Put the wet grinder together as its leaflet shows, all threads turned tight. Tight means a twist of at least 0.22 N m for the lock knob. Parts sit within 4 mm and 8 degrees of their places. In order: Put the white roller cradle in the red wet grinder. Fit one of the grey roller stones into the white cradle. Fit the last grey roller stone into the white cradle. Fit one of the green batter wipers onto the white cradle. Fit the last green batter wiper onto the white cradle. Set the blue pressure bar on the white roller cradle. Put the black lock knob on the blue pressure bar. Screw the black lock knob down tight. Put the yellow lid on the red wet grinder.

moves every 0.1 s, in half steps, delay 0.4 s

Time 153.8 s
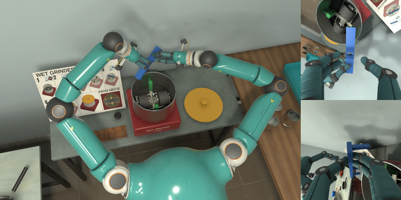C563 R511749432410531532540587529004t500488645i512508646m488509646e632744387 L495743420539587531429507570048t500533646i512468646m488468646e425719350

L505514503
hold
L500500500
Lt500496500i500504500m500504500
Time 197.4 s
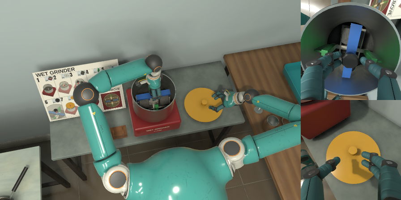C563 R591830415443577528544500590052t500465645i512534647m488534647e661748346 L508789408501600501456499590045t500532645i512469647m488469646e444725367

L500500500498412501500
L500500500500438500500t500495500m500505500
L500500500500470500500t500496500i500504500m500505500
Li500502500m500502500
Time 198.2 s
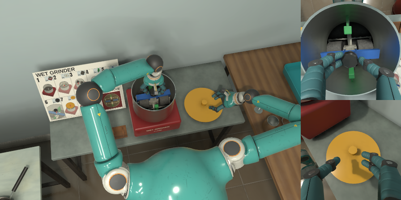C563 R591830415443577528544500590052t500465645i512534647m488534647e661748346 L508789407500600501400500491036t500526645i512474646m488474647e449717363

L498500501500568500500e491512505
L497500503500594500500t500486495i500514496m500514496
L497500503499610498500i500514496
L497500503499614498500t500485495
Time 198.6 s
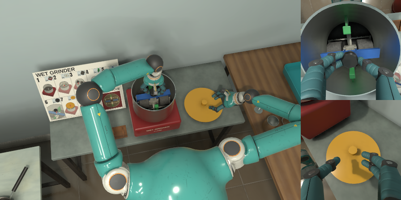C563 R591830415443577528544500590052t500465645i512534647m488534647e661748346 L508789408500600501400500498031t500523644i512476646m488475646e449717363

L497500503500612500500t500486495
L497500503500614500500e489522509
L496500501500614500500t500486496i500513496m500514496
L496500501500614500500
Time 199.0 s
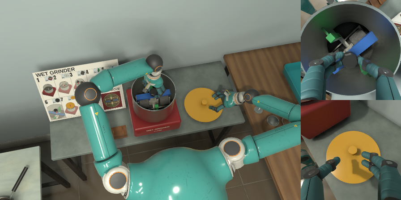C563 R591830415443577528544500590052t500465645i512534647m488534647e661749346 L508789408501600500422501563031t500523644i512476646m488475646e447721366

L496500501500614500500
L496500501500616500500t500487496i500512497m500513497e491522508
L497500503500614500500i500511497m500512497
L497500503500614500500t500487496m500511497
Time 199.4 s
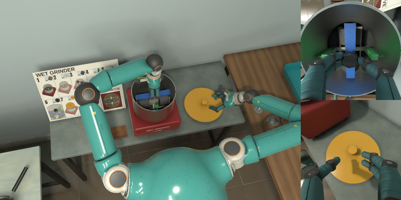C563 R591830415443577528544500590052t500465645i512534647m488534647e661749346 L508789408500600500494500600031t500524645i512476646m488475646e445727368

L497500503500614500500t500488496i500509497m500510497
L497500503500614500500t500489497i500509498e498518507
L497500503500614500500i500508498m500509498
L497500503500614500500t500489497m500508498
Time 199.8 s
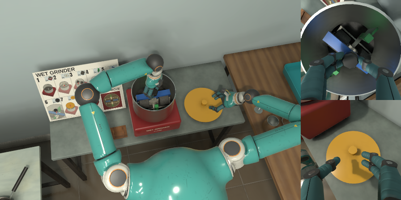C563 R591830415443577528544500590052t500465645i512534647m488534647e661749346 L509789408500600500571500570031t500524645i512476646m488476647e444732371

L497502503500614500500t500489497i500507498
L497502503500614500500t500490497m500507498e500514506
L497502503500616500500i500506498m500506498
L498502501500614500500
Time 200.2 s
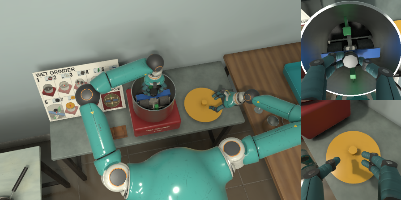C563 R591830415443577528544500590052t500465645i512534647m488534647e661749346 L509789408500600500600500494031t500525645i512477646m488477647e443736372

L498502501500614500500
L498500501500614500500t500488496
L497500500500614500500m500506498e497512503
L497502500500614500500t500488496i500507498m500507498
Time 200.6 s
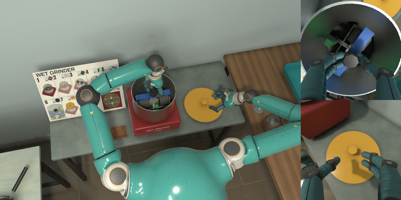C563 R591830415443577528544500590052t500465645i512534647m488534647e661749346 L509789408500600500562500422031t500526645i512477646m488477646e443740374

L497500500500606500500t500493498i500504499m500504499
L497500503500590500500t500500501i500501500m500501500
L498500501500564500500t500502500i500499500m500499500
L498502501500530500500t500503500i500498500m500498500
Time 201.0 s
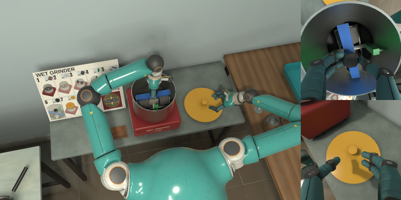C563 R591830415443577528544500590052t500465645i512534647m488534647e661749346 L509789407500600500483500401031t500525645i512477646m488477646e443744375

Lt500504500i500497500m500496500
Lt500505500i500495500m500494500
L502500499500500500500
hold
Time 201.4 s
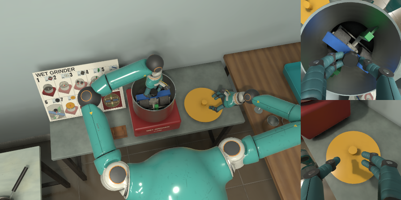C563 R591830415443577528544500590052t500465645i512534647m488534647e661749346 L508789408499600500433500426035t500527645i512475646m488476647e442747376

hold
hold
hold
L502498499500474500500
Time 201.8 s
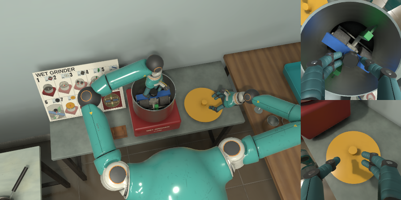C563 R591830415443577528544500590052t500465645i512534647m488534647e661749346 L508789408499600500432500427044t500532645i512470646m488470647e442747376

L502498499500444500500e499486496
L500500500500418500500
L498500501500400500500
L500500500500392500500
L500500500500392500500e500482494
L500500500500392500500
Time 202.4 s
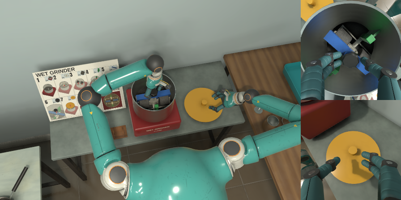C563 R591830415443577528544500590052t500465645i512534647m488534647e661749346 L509789407500600500447500415046t500532645i512469646m488469647e442746376

L498500501501390502500
L500500500498392501500
L501500502500392500500e502480493
L501498502500392500500
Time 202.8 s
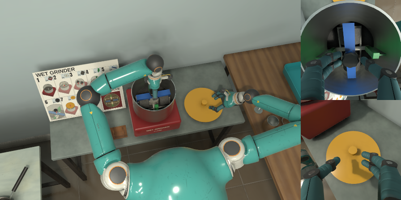C563 R591830415443577528544500590052t500465645i512534647m488534647e661749346 L509789407500600500520500402046t500532645i512469646m488469647e442743375

L500498500500392500500
L498500501498392501500e505478493
L498500501498392501500
L501498502501392502500
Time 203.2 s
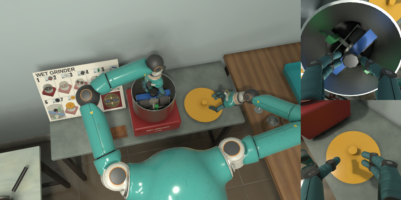C563 R591830415443577528544500590052t500465645i512534647m488534647e661749346 L509789408500600500585500447046t500532645i512469646m488469647e443739374

L500500500501392502500
L498500501500392500500
L498500501500392500500e505476490
L498500501498392501500
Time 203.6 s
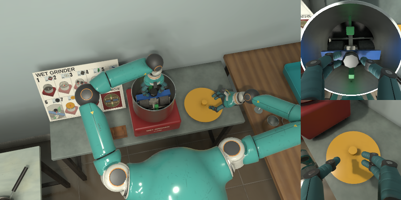C563 R591830415443577528544500590052t500465645i512534647m488534647e661749346 L509789408500600499597500524046t500532645i512469646m488469647e443735372

L500500500498394501500t500496500i500504500m500504500
L500500500500408500500t500489500i500511500m500511500
L500498500500430500500t500492498i500506499m500507499
L500500500500460500500t500498500i500502500m500502500
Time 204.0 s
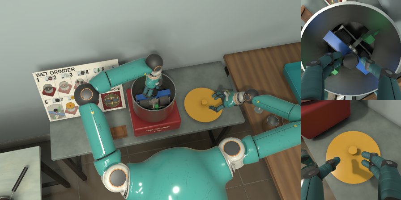C563 R591830415443577528544500590052t500465645i512534647m488534647e661749346 L508789408501600500551500586046t500532645i512469646m488469647e443731370

Lt500491498i500507499m500508498
L500500500500498500500t500478492i500517495m500518494
Lt500467484i500526490m500527489
R498502501 L500500500500504500500t500467484i500526489m500528489
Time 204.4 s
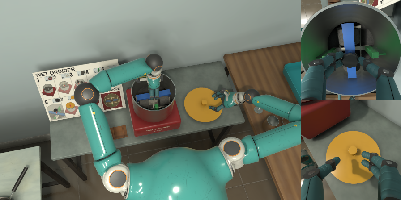C563 R591830415443577528544500590052t500465645i512534647m488534647e661749346 L508789408501600500487500599034t500526645i512475647m488474647e444727369

R492512507 L501498502500526500500i500526490m500528489e503500500
R486524512499500498500 L501498502500554500500t500470486i500524491m500526490
R482534516 L503498500500580500500t500476490i500519494m500522493
R476538518 L503498500500596500500t500477491i500518494m500520493
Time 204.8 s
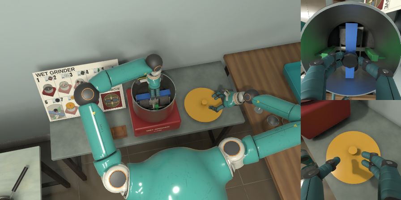C563 R591830415443577528544500590052t500465645i512534647m488534647e661749346 L508789408501600500480500598031t500524645i512476646m488475646e444727368

R475536514 L503498500500602500500
R478530511 L502498499499604498500t500474489i500521493m500523492e497518508
R482524507 L502498499499606498500t500477491i500519494m500521493
R486520505 L502498499500608500500
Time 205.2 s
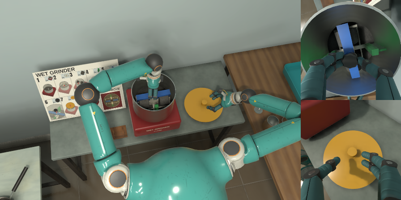C563 R588834418444578527543500590052t500465645i512534647m488534647e660750352 L508789408501600499516500599030t500524645i512477646m488476646e444729369

R491512502 L500498497502606499500e498516507
L500498497500604497500i500518494
L499498498500606500500
L499498498500604500500t500473488i500521492m500522492
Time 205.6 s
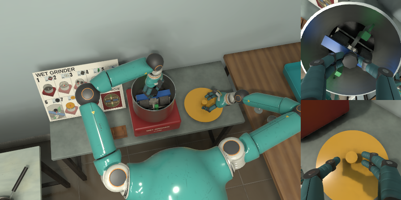C563 R583841421444578527543500590052t500465645i512534647m488534647e657753360 L509789408500600499580501560030t500524645i512477646m488476646e444734372

L499498498500590500500t500470486i500523491m500525491e497510503
L499498498500570500500t500467484i500525490m500527490
R500500500 L497498500500548500500
L497498500500534500500
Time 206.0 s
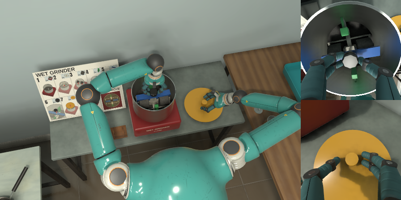C563 R582842421444578527544500590052t500465645i512534647m488534647e657753362 L509789408499600500599501487031t500524645i512477646m488476646e443738373

L497498500500532500500
L497498500500536500500
L497498500500538500500
L497498500500538500500
